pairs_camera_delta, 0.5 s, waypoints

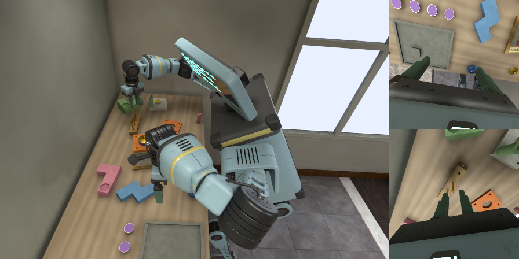R -330 -141 1304, -7 76 64, 68 -43 59, 26. L -108 185 799, -7 77 64, 5 -64 77, 110. Base. Camera 1717, 7 -77 -64

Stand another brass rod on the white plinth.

R: position x=-3 y=+19 z=+10 rotation rx=-0.1 ry=-0.1 rz=+0.1 | L: position x=+0 y=-1 z=+0 | base forward=+0 left=+0 turn_left=+0.0
